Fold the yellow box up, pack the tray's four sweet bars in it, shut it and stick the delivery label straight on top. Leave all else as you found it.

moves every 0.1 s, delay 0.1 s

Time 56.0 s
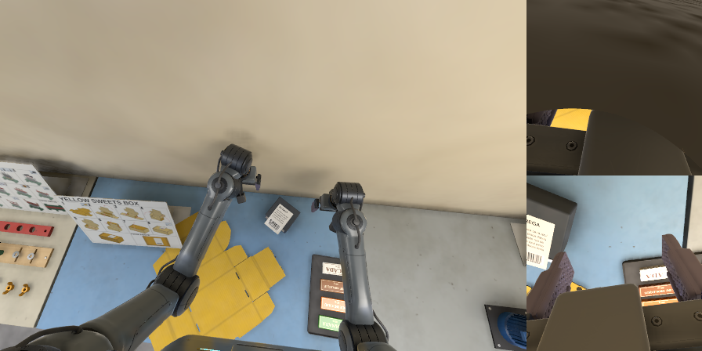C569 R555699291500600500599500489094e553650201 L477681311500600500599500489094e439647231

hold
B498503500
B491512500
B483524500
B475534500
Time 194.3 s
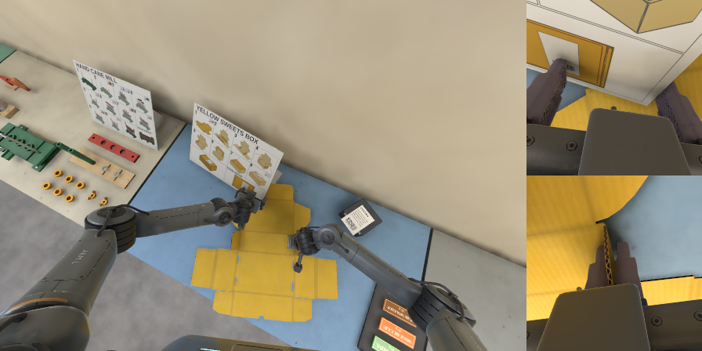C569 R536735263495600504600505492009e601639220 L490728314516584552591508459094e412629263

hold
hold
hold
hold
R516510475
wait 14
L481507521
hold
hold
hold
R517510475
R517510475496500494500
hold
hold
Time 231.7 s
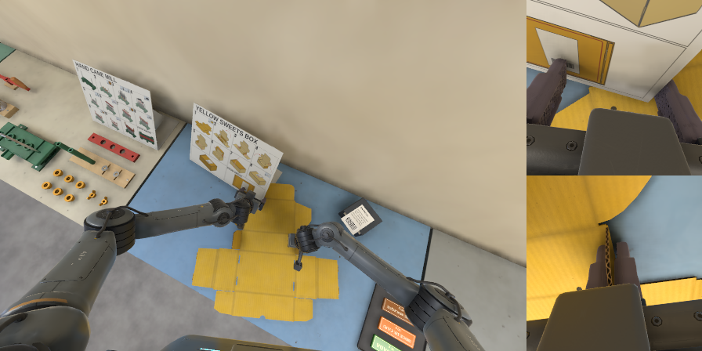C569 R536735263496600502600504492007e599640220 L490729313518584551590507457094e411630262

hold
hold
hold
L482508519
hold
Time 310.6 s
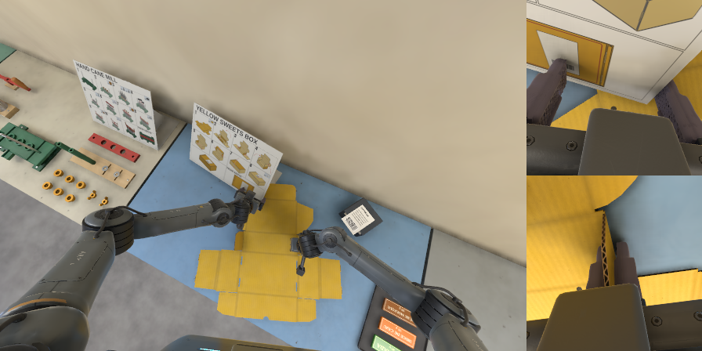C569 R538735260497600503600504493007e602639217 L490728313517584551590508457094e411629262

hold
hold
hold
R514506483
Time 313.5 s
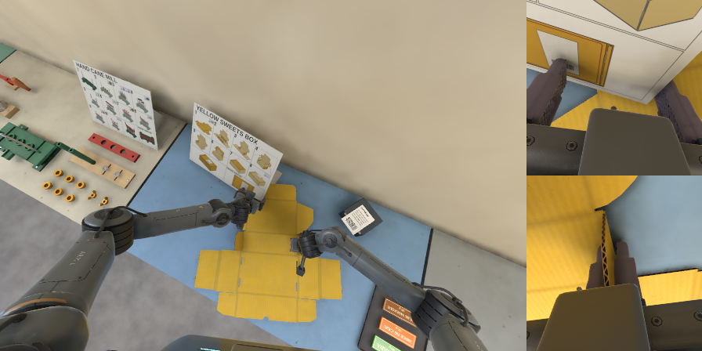C569 R538735260497600502600503493007e602639217 L490728313518584551590507457094e410629262

hold
R513507483
hold
hold
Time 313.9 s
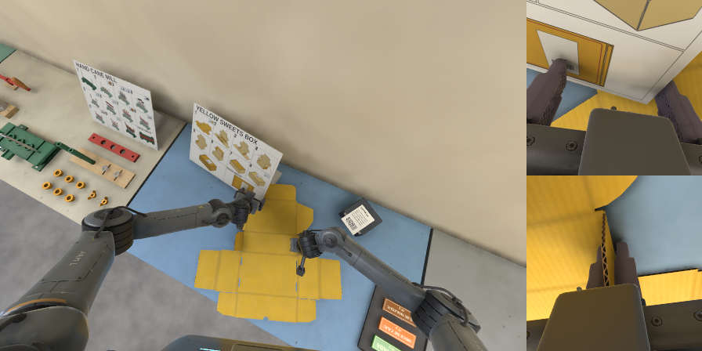C569 R538735260497600502600504493007e602639217 L490729313518584551590507457094e410629262

hold
hold
hold
hold
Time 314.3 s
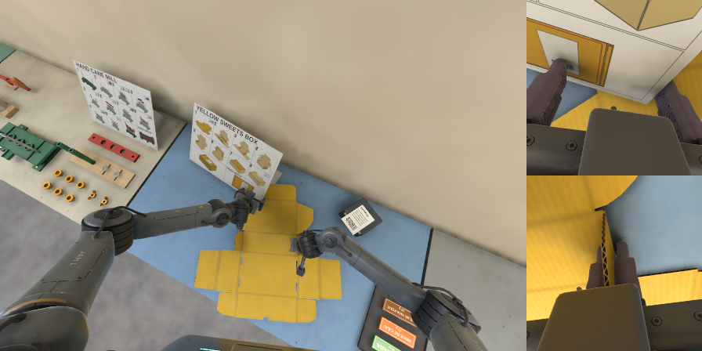C569 R538735260496600502600504493007e602639217 L490728313518584551590507457094e410629262

hold
hold
hold
hold
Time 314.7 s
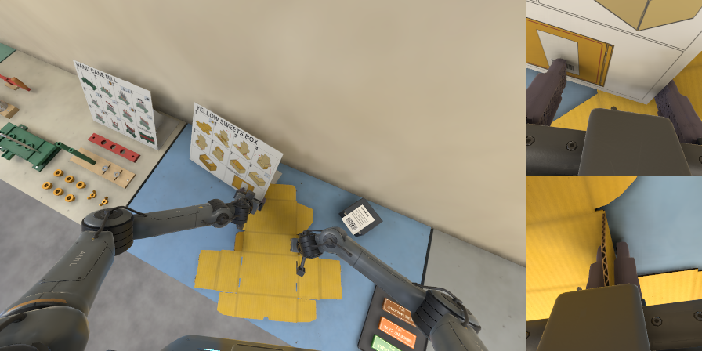C569 R538735260497600502600504493007e602639217 L490728313518584551590507457094e410629262

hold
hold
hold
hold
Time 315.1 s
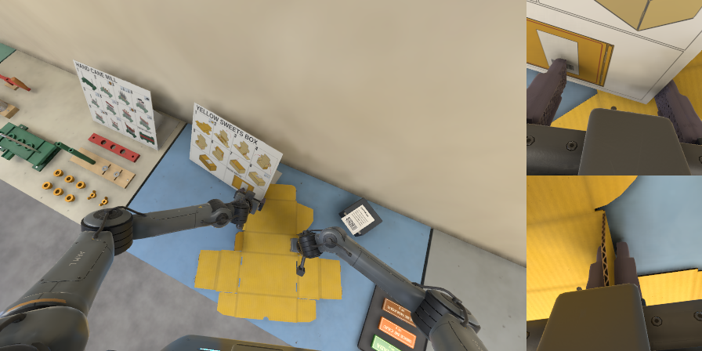C569 R538735260496600502600504493007e602639217 L490728313518584551590507457094e410629262

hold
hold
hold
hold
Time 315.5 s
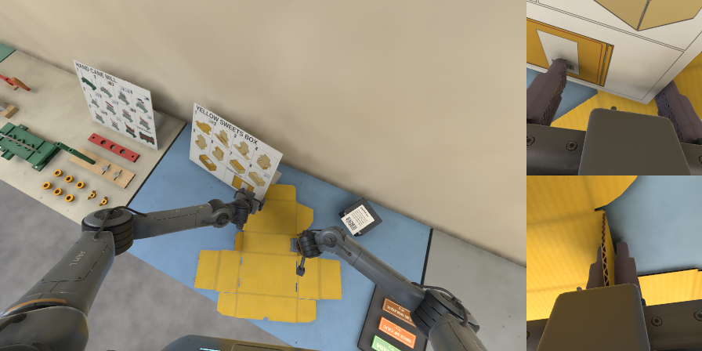C569 R538735260497600502600503493007e602639217 L490729313518584551590507457094e410629262

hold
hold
R513507483
hold
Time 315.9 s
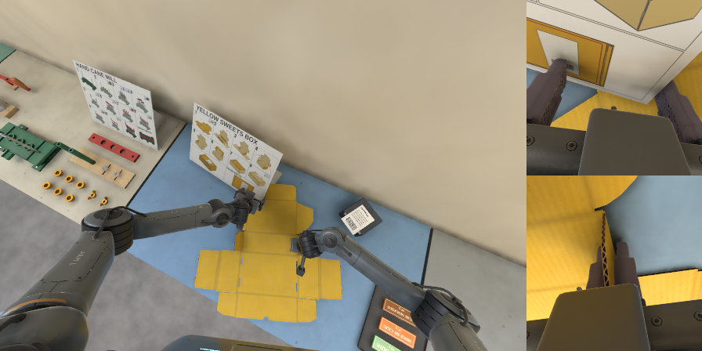C569 R538735260497600502600503493007e602639217 L490729313518584551590507457094e410629262

hold
hold
hold
hold
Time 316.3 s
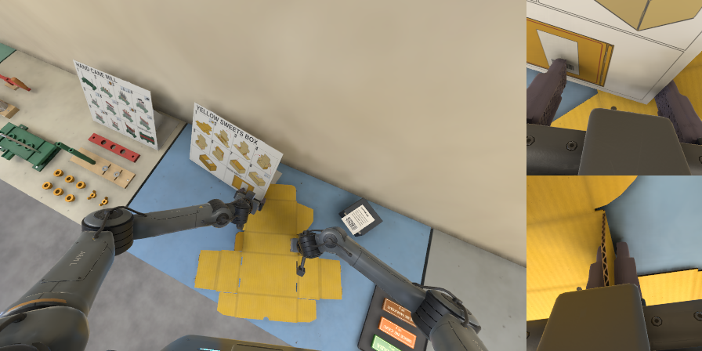C569 R538735259497600502600503493007e602639217 L490728313517584551590507457094e410629262

hold
L488508516
hold
hold
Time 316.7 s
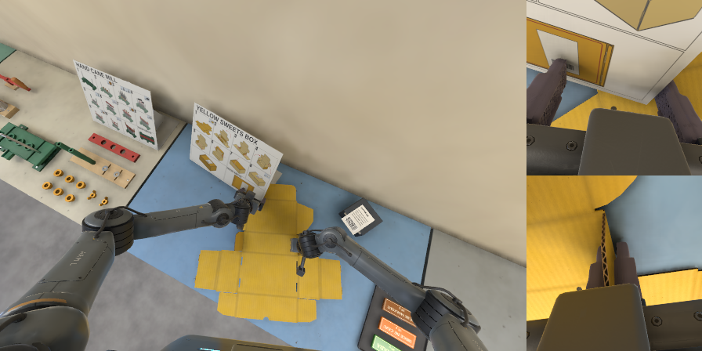C569 R538735259497600503600503493007e602639217 L490728313517584551590508458094e410630262

R513507483
hold
hold
hold
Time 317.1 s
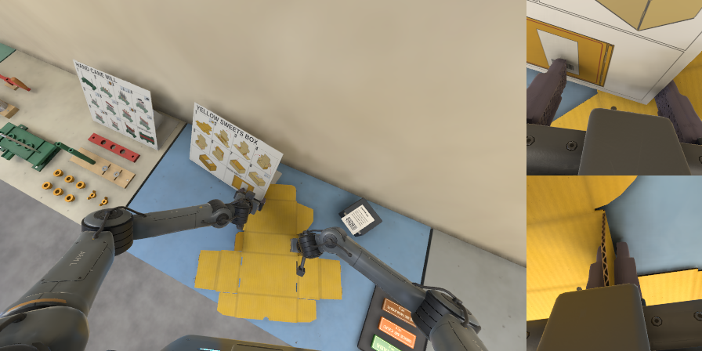C569 R538735259497600502600503493007e602639217 L490728313518584551590507458094e410629262

hold
hold
hold
hold
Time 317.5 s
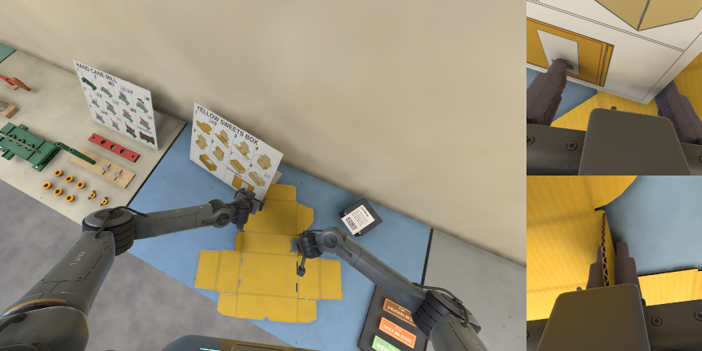C569 R538735259497600502600503493007e602639217 L490729313517584551590507458094e410630262

hold
R513507483
hold
hold
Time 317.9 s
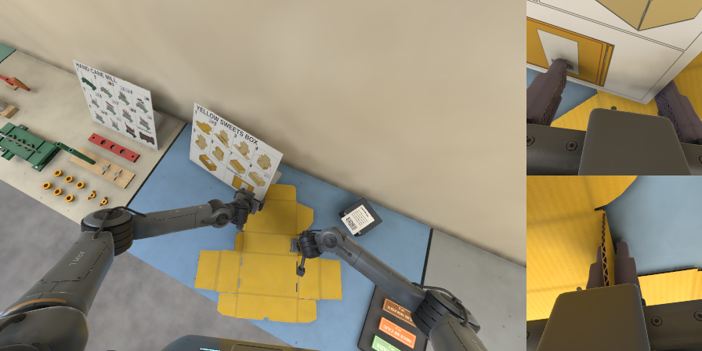C569 R538735259497600502600503493007e602639217 L490728313518584551590506457094e410629262

hold
hold
hold
hold
